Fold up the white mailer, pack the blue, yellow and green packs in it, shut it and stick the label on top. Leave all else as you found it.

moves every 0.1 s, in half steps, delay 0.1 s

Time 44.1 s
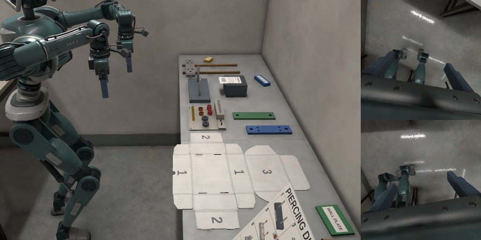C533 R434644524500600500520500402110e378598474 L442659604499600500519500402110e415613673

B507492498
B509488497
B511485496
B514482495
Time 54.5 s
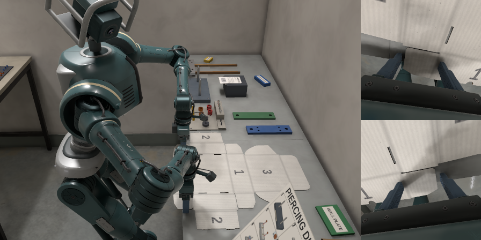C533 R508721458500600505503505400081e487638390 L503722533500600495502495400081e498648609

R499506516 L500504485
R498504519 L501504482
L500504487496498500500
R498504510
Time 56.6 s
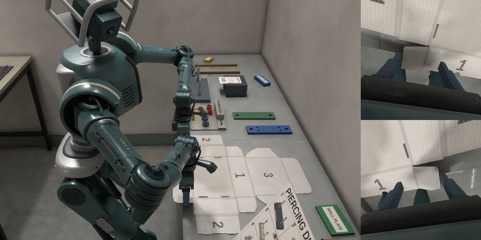C533 R508709460500600508502508400082e484633387 L504710523500600492503492400081e504645602

R497470541518498501487 L500470458482502499487
R497478541518500501500 L500478458480500500500
R497488541521500502478 L501488460480500500478
R497498541521498502500 L501500460480500500500
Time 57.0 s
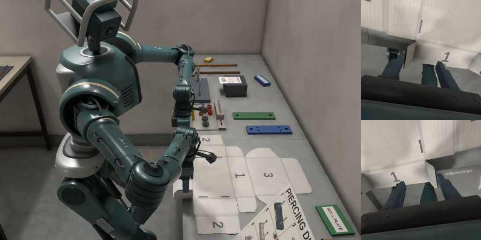C533 R507703467500598518503518402060e485632388 L504704516501598482503482402060e505644601

R496508539519500502480 L501508460480500500480
R497518537516500501500e509512509 L501518464485500500500
R496524535514500502481e512512512 L502526466488500499481
R497534528510500502500 L501536473491500500500
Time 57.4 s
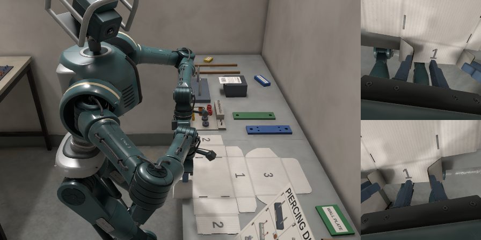C533 R507705475500596528503528404030e487634390 L504706508501596472503472404030e505648598

R497540521507500501484 L502542479494500501484
R497546512 L501544488e496520491
R498548505 L500548496e496518495
R499542498 L501542502
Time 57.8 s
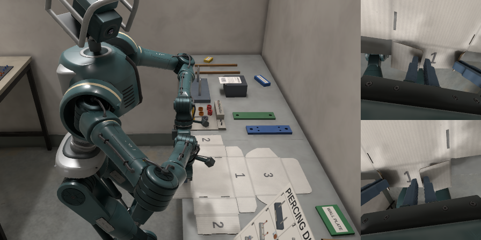C533 R507714478500595531503531405014e489640392 L504715505501595469503469405014e504653596

R498526496500500500510 L500528504500500500510
R500494496496500500500 L500494504504500498500
R503464497491500500540 L499464503507500501540
R504446500491500500540 L502444499507500501540
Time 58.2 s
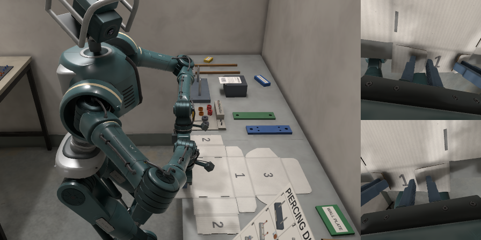C533 R507715477499596529503529404029e489641392 L504717506501596471502471404028e503654596

R505440502493500499540 L506438499509500500540
R514430491491500500538e509456500 L510430508511500499538
R521428473487500500500e502450495 L516428526513500500500
R536456439485500500500 L531454563513498500500e494452540
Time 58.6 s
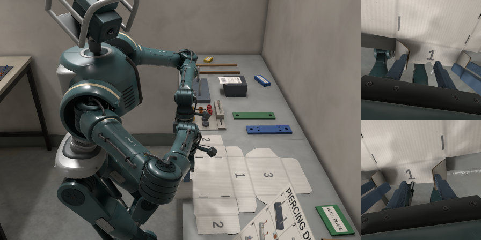C533 R510699475500598521503521402069e491631392 L506700508501598480503480402069e508644595

R548488409487500500500 L542486595513500500500
R555508395487500500500 L547508611513500500500
R557518394487500500500 L549516610512500501500
R559532400488500499500 L551530606510500502500
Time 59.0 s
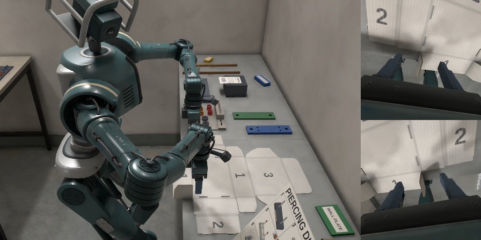C533 R520699454500599511503511401080e482628385 L516700530500599488503488401080e500639610

R560546406491500500500 L552544599509500500500
R556558417493500499500 L551558587508500498500e468504537
R548566427495500498500 L543564575506500499500
R530564455496500500500 L528562547
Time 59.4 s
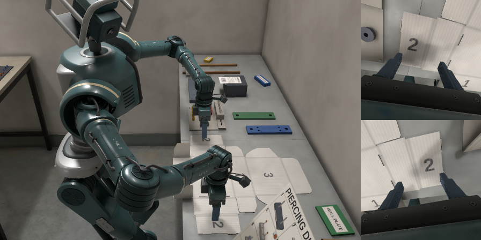C533 R532710435500600507503507400080e479632384 L527712549500600494503494400080e493640618

R512558483 L511556519
R503544501 L503544501
R499530507 L499532494
R499516512 L499516489
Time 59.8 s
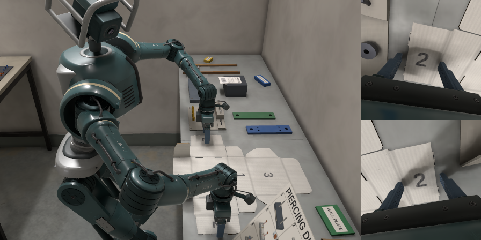C533 R534720433500600505503505400080e482635386 L528721551500600494503494400080e493644617

R500506513e509496505 L500506487
R499506516 L502502486
R498506519 L502502486
R497504517
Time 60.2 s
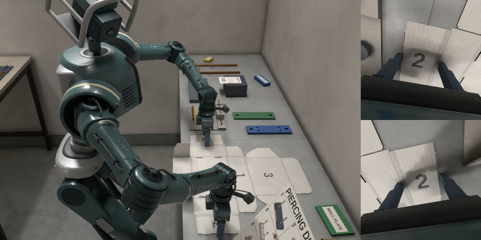C533 R534720435500600503502503400081e484635387 L528722549500600495503495400080e494645615

L499502494
L499502494498500501500
hold
L499500494
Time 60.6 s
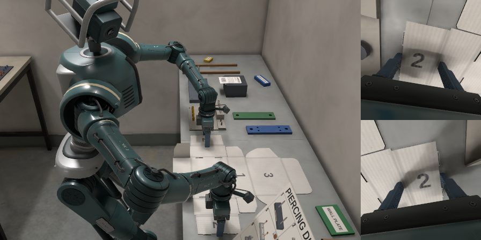C533 R534720435500600503503503400081e484635387 L528722549500600496503496400081e495645615

R499498512 L499496494
R501492513 L500492491
R501486513 L499486489
R500480513 L499480487
R499474516506498499500 L500472487
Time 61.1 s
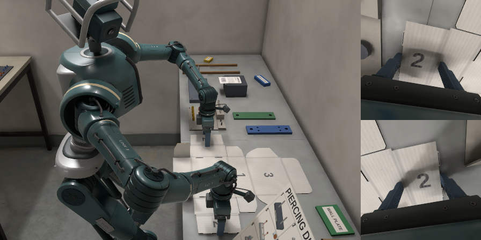C533 R534719435500600503503503400082e483634387 L528721549500600496503496400081e495644615

R500468520 L501466482495500498500
R499462527509500500500 L501462473491500500500e507482497
R500458533511500499500 L500460467489500501500
R499458545516498501500 L500458456484500499500
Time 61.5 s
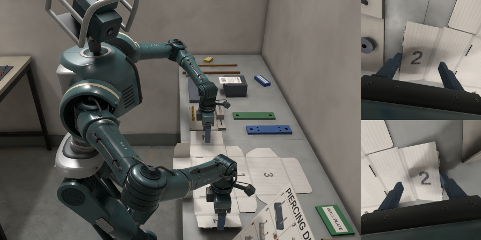C533 R534712437500600505503505400082e483632386 L528713547500600495504495400082e496641615

R498460554521498502500 L500460447478502499500
R497468565522498501500 L502468437476502500500
R498482563521498502500 L500482438480500500500
R499506522512498501500 L499506478491500500500
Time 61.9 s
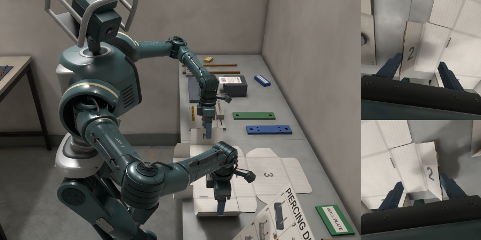C533 R534702447500599515503515401081e484630387 L529704537501599484503484401080e498640613

R502528475500500500500 L499528527503500501500
R501544455496500500500 L498544547505500502500
R503548459496498500500e491508495 L500548542505500502500
R511522477498498501500e500500500 L509522524
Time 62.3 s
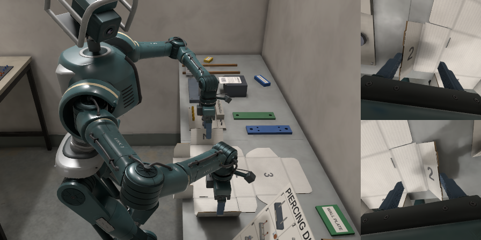C533 R534706441500599511503511401081e482631385 L529708543500599489503489401081e495641616

R526490499500500500500e516494510 L524490504500500500500
R555482529497500499500e549492535 L558480478502500499500
R583494556496500500500 L587492451504500500500
R594520569496500500500 L599518439505500502500e563502403
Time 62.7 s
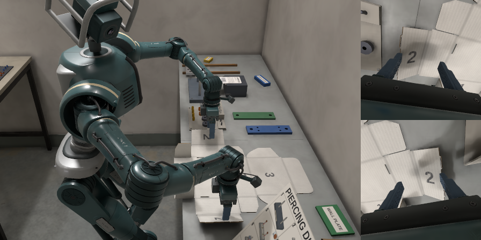C533 R543706443500600509503509400080e492631393 L537708542500600491503491400080e501640608

R587544565496500500500 L591540440504500500500
R559554546 L561552461504500498500
R528556522499500498500 L531558481
R509546509 L512548492
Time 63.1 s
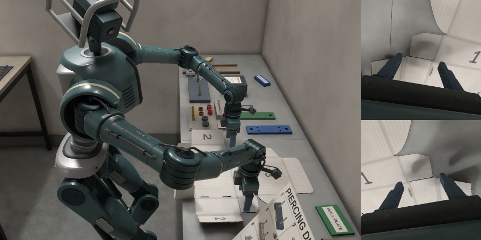C533 R558715455499600506503506400080e504637407 L554717531499600495503495400080e509645591

R502532508499500498500 L503532492
R500516509 L500516491
R499508512 L499506489
R499506516 L501502488
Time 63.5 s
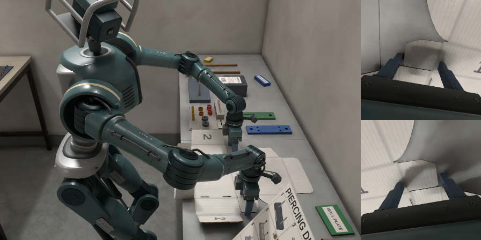C533 R559720456500600504503504400081e505639409 L554722530500600495503495400080e509647589

R498506519 L501502488
R498506514 L500502491
hold
hold
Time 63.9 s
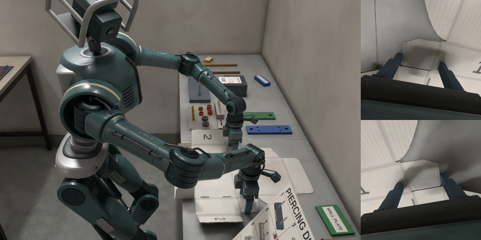C533 R559720457500600503503503400081e505639410 L554722528500600496503496400081e509647588

R504500514 L505498491
R509494514 L509492491
R506486513 L507486490
R501480513504498500500 L500482487
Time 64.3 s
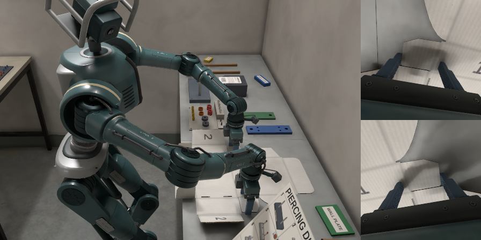C533 R560720457500600504503504400081e506639411 L556722529500600496504496400081e510647587

R500478513 L498478486
R499476516 L499476483
R498472521506498499500 L500472480
R497470523509498500500 L500470476493500499500
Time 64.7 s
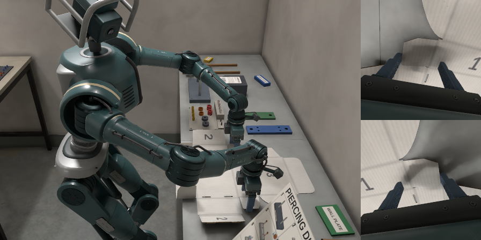C533 R560715458500600504503504400082e505637410 L556717528500600496504496400081e510645587

R498468529512500501500e502484499 L500468471488500499500
R498468534512500501500 L500468467487500500500
R497470541515498500500 L501468460483502501500
R497474546518498501487 L500472456482502499487
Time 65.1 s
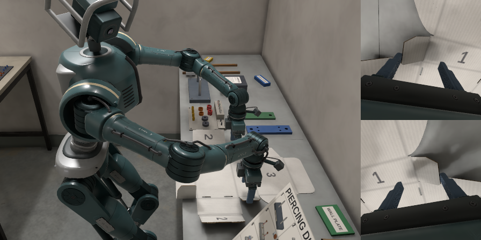C533 R560707462500600508503508400082e506633410 L556709524500600492504492400081e511642587

R497480546521500502500 L500480456482500499500
R498490543521500502476 L501490460480500500474e500500500
R496502539519498502500 L499502461480500500500
R498510538517498503480 L500510462483500501479
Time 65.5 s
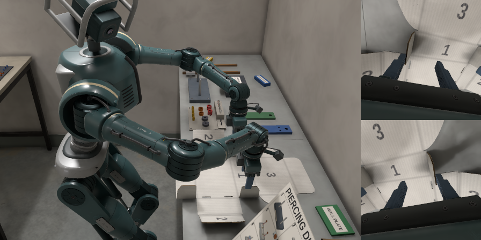C533 R560701470500598520503520402055e506634410 L556704516501598480503480402057e511641586

R497520537514500502500 L500518462485500500500
R498526534513500500481 L500526467489500501481
R497534526509500500500 L501534473491500500500
R497540521507500501483 L501542478494500501483
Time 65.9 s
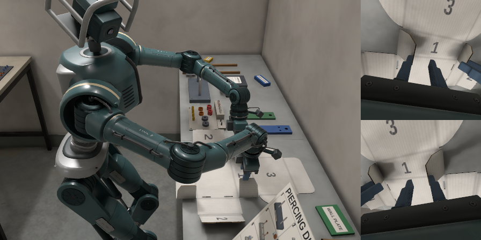C533 R560705478499596529504529404026e507638412 L556707508501596471503471404027e511646583

R499546512 L499546489
R500548504e500518509 L501548497
R499542498 L501542502
R498528496500500500511 L500530504500500500510
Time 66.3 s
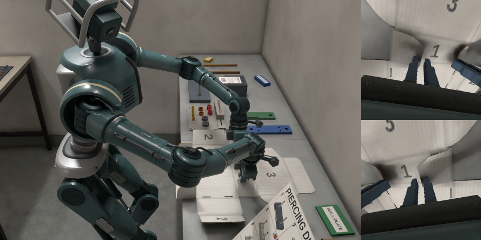C533 R560715480499595531504531405013e507642415 L556717506501595469504469405014e510651580

R500496496496500500500 L500496504504500498500
R502464495493500499508 L500464504508500498508
R503450492493500499500 L498446510509500500500
R502448486493500499500 L494442516507500501494e508460516
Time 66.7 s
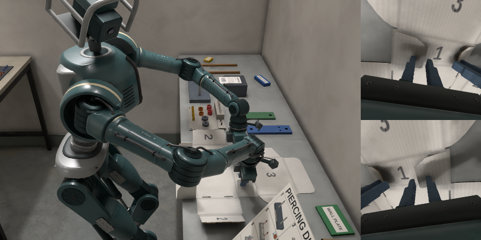C533 R560713479499596528504528404022e507641414 L556716507501596472503472404022e510649581

R508436474491500500500 L483430525510500498500
R516428464489500501500 L469422532515498493500
R534448454492500502500e504466500 L440442532518498483500
R547482450494500505497 L415472530523496474500
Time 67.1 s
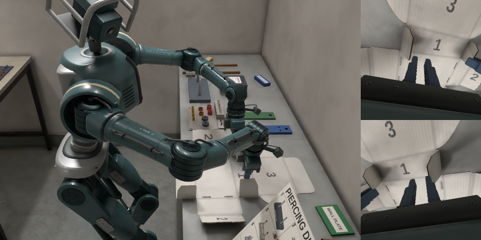C533 R562698473500598522504522402022e507632412 L551699513506598481503481402016e511638590

R536508459488498521497 L401488528525496469500
R516520473483494534500 L398492527522496468500
R500520487483494534500 L395504520513496470500e497492508
R496516495486496526500 L395516511504498472500
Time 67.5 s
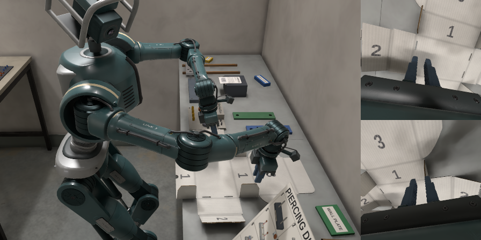C533 R568699465482597513503514401019e513634426 L530696519529596498503497400016e509634595

R497508497491498515500 L393524503498498472500
L396528499493498475500
R500500500 L416524499493498479500
L440518499493500485500
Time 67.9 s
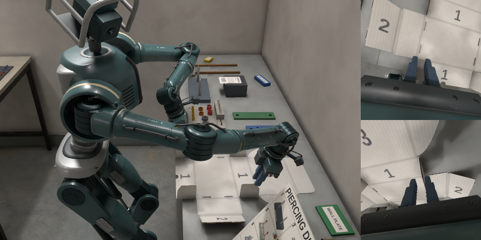C533 R567701464472596508504509400019e515635431 L507701520547588496504493400016e509643591

L469510499497500493500e502516481
hold
L500500500
hold
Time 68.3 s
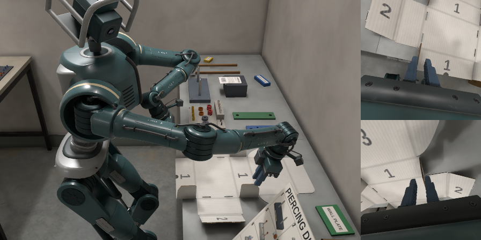C533 R567701464472596508503509400019e515635431 L502702520552585494503491400016e510645588

hold
hold
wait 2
R506524499 L508518503498498486497
R510548498503498501495 L513536505495496476500
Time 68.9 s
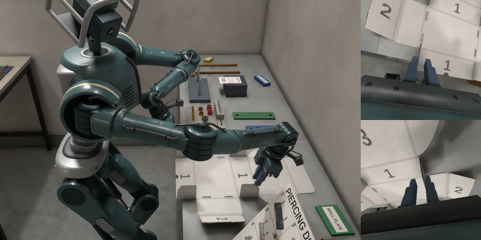C533 R568702464473596508503509400019e515636432 L502704520555583494504490401013e509646588

R506556499 L508542503496498482500
R503548501500500500494 L503536501
R500532500 L498522501
R500518500500500500488 L500508500500500500496
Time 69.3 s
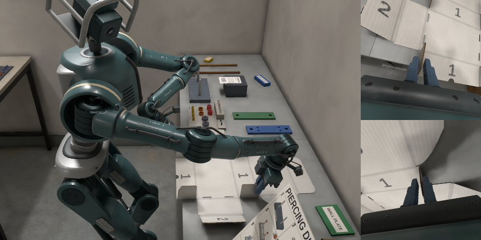C533 R569713464472596508504510401012e515642437 L503711521562578493504488401013e508651587

L500500500
R500502500 L500500500500500500497
L500500500
L502500499502500504497
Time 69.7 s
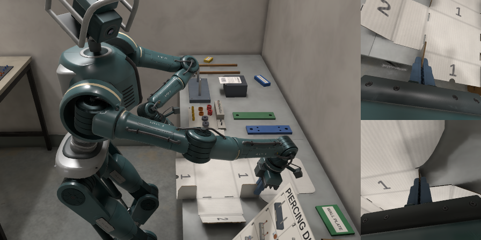C533 R569713464472596509504510401002e515642438 L503711521562578493504488401003e508651587

R500502500502500499500 L506496499503500516500e505476511
R500504500 L513492500504500531500
R500504500502500499500 L522492501501500546504
R500504500502500499500 L527494501501500555500
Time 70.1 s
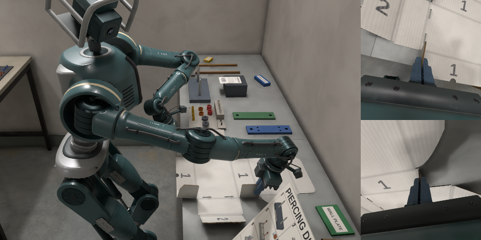C533 R569713464472596509504511401002e515642438 L506709521544590495505492401002e508644592

L531496501502500561500
R500504500504500498500 L536500501501500564500
R498500501505500491500 L540506501501500564500
R496496500506498480500 L544512500500500557500
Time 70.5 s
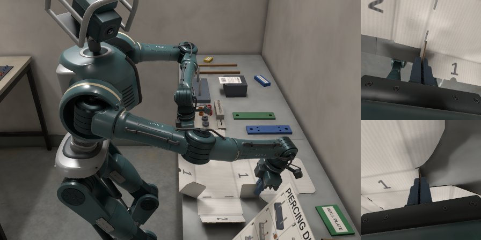C533 R569713464473596511504512401002e515642437 L511707521504600496507495400002e508639597

R491490500505498469500e475472403 L548520500502500532500e509508476
R489486501507498462500e466468399 L551528501503500507500e509504476
R483484501508498455500 L549536502503500497504
R478482501507498448500 L547542501504500494500
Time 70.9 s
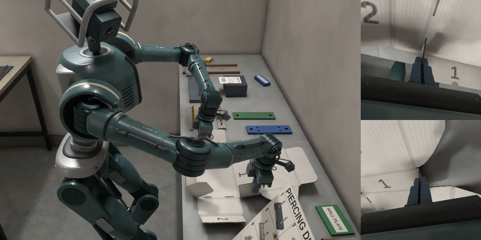C533 R567710463503599513508513401002e507636413 L521709520480598498505499400003e510640592

R472482502507498444500 L538542500502502495500
R470484501509496443500 L528540498
R469486504509494447500 L519536498500502496500
R469490505508494455500 L513530499500504496500
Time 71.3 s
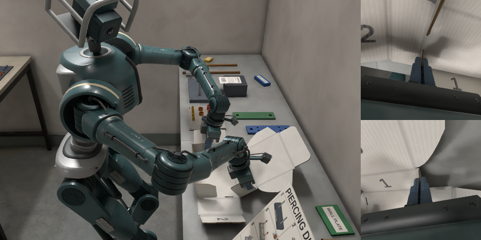C533 R562706462540590516513511402002e498634399 L527714520481598499504500400003e510641589

R479494507505496473500
L502516499
R497498508502496499500
hold
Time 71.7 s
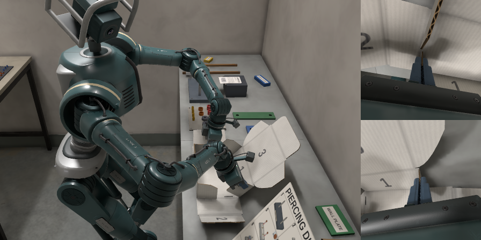C533 R559705462555582517516510402002e491636393 L528716520481598499502499400003e510643588

hold
R486500504507494477500
R475498503510490456500e448532464
R468496502510492449500
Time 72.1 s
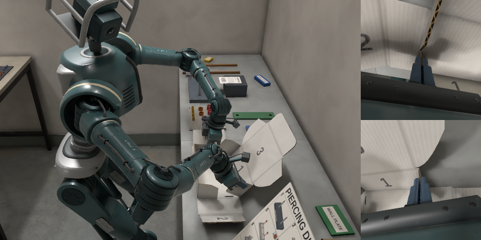C533 R558705462564574520519510402002e489638392 L528716520481598499502499400003e510643588

R471500504506496455500
R475502507502504462500
R478504510499510465500
R483504510500516471500
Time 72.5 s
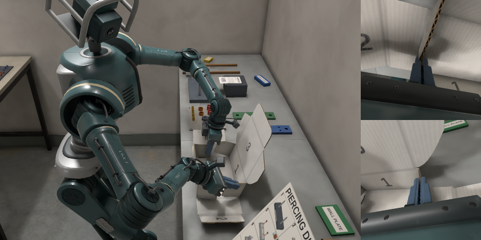C533 R552705462585550519520503402002e479648387 L528716520481598499502500400002e510643588

R487504510501518478500
R492504510500516485500e512534525
R493504508501512488500e510524522
R494504507
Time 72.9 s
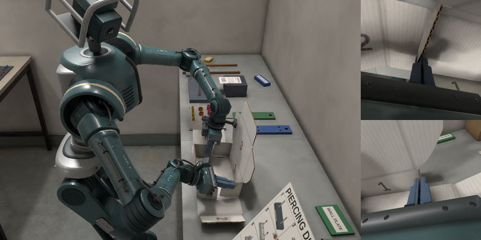C533 R549706463594535505505499400002e481659393 L528716520482598499502500400002e510643588

R496502506502500499500
hold
hold
R494504505 L500508500501498497490
R492504506
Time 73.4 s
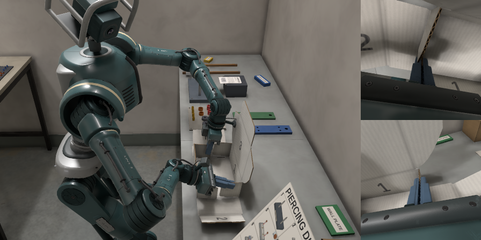C533 R549706463594535504504499400002e481660394 L528716520482598499502500400002e510643588

R492504506502498499500
L502508499501498497518
hold
hold
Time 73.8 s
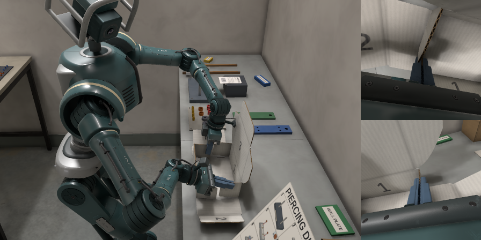C533 R549706463594534504504499400002e481660394 L528716520482598499502500400004e510643588

L500502500
L500494500
L500464500500500500500
L500430500
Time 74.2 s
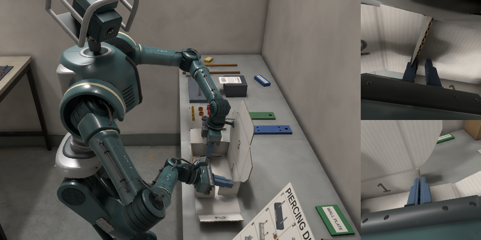C533 R548706464593535505506500400002e480659394 L528716520483598500502500400020e510642588

L500416500
L500422504499500498480
L505450524494500487500e490464540
L509478549490500474500e471476575
